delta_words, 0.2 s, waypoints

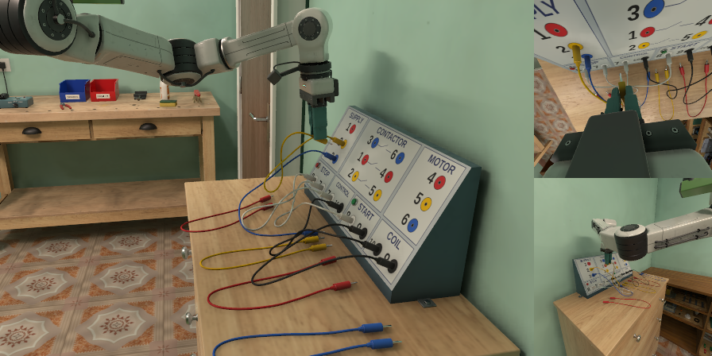R 117 245 998, 10 99 2, 21 0 -98, 12. Base. Camera 451, 0 33 94, 100 -1 0

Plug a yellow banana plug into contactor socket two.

R right 25 down 12 near 40 tipnear 1 tipleft 3 close 11 B500500500
